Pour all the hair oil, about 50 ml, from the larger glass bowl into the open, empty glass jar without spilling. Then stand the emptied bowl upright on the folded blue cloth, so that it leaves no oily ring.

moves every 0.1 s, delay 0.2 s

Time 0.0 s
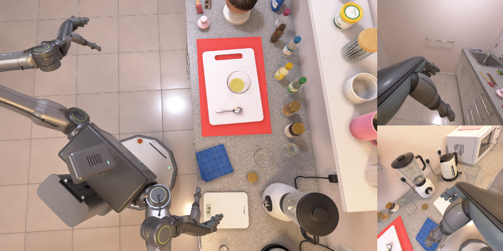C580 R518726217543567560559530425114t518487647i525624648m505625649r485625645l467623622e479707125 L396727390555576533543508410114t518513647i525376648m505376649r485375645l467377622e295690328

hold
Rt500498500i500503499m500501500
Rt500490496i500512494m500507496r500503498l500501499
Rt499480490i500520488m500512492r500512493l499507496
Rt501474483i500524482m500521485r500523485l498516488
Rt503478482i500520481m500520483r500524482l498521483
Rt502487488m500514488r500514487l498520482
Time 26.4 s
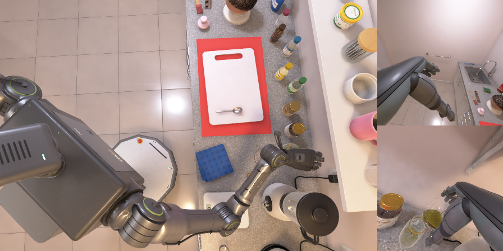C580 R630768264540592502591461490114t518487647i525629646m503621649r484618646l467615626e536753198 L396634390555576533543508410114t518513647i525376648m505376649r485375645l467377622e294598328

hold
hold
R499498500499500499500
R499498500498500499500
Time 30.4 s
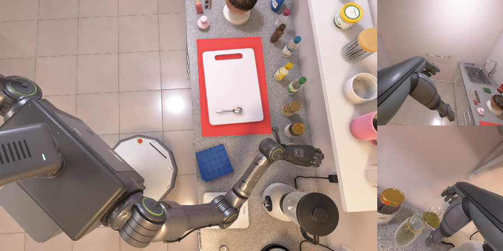C580 R630768265542590489590457496114t517486646i525629646m504621649r484618646l467615626e534754204 L396634390555576533543508410114t518513647i525376648m505376649r485375645l467377622e294598328

R499498500498500499500
R498498500498500499500
R498498500498500500500
R499498500498500500500
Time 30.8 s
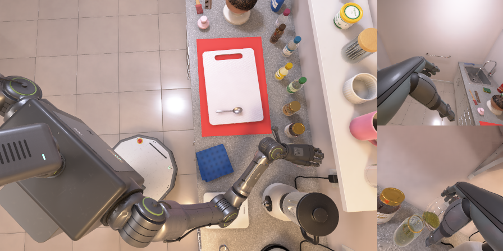C580 R630768265542590487590457497114t517486646i525629646m504621649r484618646l467615626e534755205 L396634390555576533543508410114t518513647i525376648m505376649r485375645l467377622e294598328

R499498501498500500500
R499498501498500500500
R499498501497500499500
hold
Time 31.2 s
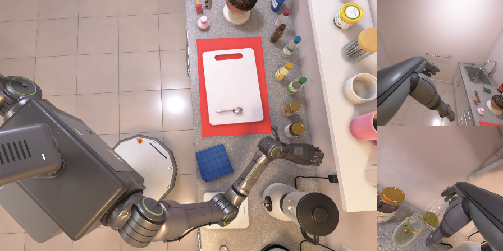C580 R630768265542589485590457498114t517486646i525629646m504621649r484618646l467615626e534755206 L396634390555576533543508410114t518513647i525376648m505376649r485375645l467377622e294598328

R498498500498500499500
R498498500498500500500
R498498500497500500500
R499498501
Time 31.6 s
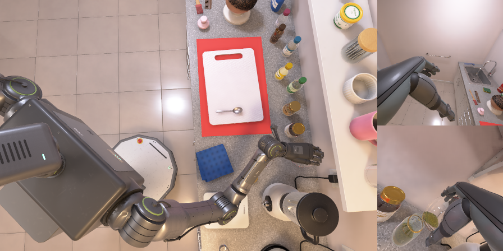C580 R630768266543589483590456499114t518486646i525629646m504621649r484618646l467615626e534755208 L396634390555576533543508410114t518513647i525376648m505376649r485375645l467377622e294598328

R499498501497500499500
R499498501497500499500
hold
R499497500497500500500
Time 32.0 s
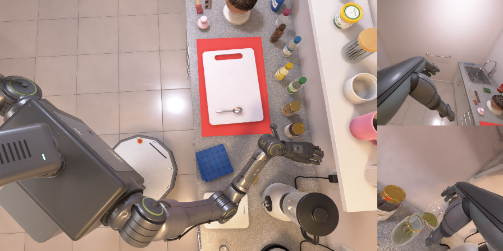C580 R630768266543588480590456500114t518486646i525629646m504621649r484618646l467615626e534756209 L396634390555576533543508410114t518513647i525376648m505376649r485375645l467377622e294598328

R499498500497500500500
R498498501497500499500
R498499501497500499500
R498498501497500499500
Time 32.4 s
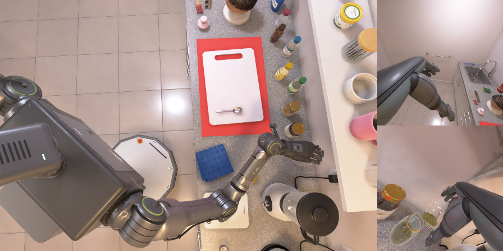C580 R630767266543587477590456502114t518486647i525629646m504621649r484618646l467615626e533756211 L396634390555576533543508410114t518513647i525376648m505376649r485375645l467377622e294598328

R499498501497500500500
R499498501496500500500
R499498501496500499500
R499498501496500499500
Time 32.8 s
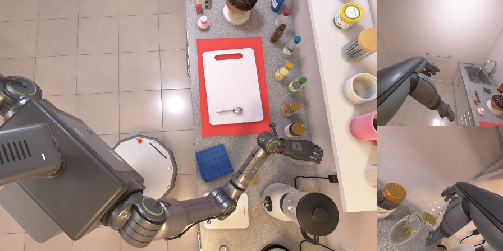C580 R630767267544586474589455503114t518486647i525629646m504621649r484618646l467615626e533756212 L396634390555576533543508410114t518513647i525376648m505376649r485375645l467377622e294598328

R499497501496500499500
R498497502496500499500
R498497502496500499500
R498498502496500499500
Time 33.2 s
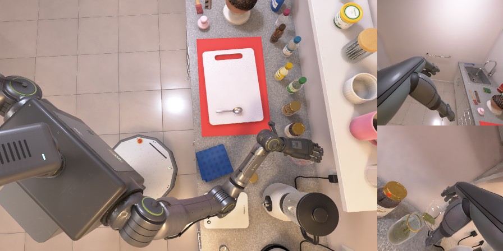C580 R630767267545584470589455505114t518486647i525629646m504621649r484618646l467615626e532757214 L396634390555576533543508410114t518513647i525376648m505376649r485375645l467377622e294598328

R499498502495500500500
R499498501495500499500
R499498501495500499500
R498498502494500499500
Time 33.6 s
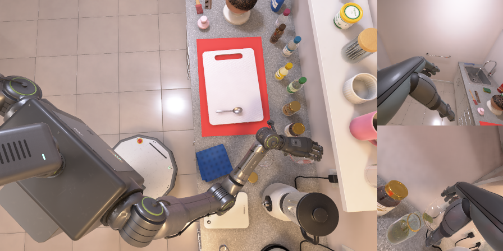C580 R629767268545582466589455508114t518486647i525629646m504621649r484618646l467615626e532757217 L396634390555576533543508410114t518513647i525376648m505376649r485375645l467377622e294598328

R498498502494500499500
R498498503494500499500
R499498503493500499500
R499497503493500499500
